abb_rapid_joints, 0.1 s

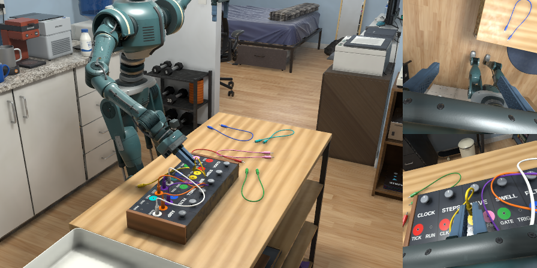R joints 49 59 -65 53 111 -21 -36, 626 -537 916, 79 6 -61, 7 -100 0, 11. L joints -21 126 52 116 -48 96 -129, 331 251 1273, 0 0 -100, 0 -100 0, 110. Torso joints 483. Base. Camera 1294 -1695 1621, -44 80 -41, 88 48 1
T_ROB_R: MoveAbsJ [49.5,59.0,-65.0,52.8,110.7,-20.6,-36.5], vmax, fine, tool0;
T_ROB_R: g_MoveTo 10.6;
T_ROB_L: MoveAbsJ [-20.6,125.9,52.0,115.6,-48.5,96.1,-129.5], vmax, fine, tool0;
T_ROB_L: g_MoveTo 110.0;
Set_torso [482.8];
Set_base [0.0,0.0,0.0];

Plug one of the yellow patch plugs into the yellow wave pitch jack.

T_ROB_R: MoveAbsJ [49.2,59.6,-65.2,53.8,110.4,-20.3,-35.7], vmax, fine, tool0;
T_ROB_R: g_MoveTo 0.9;
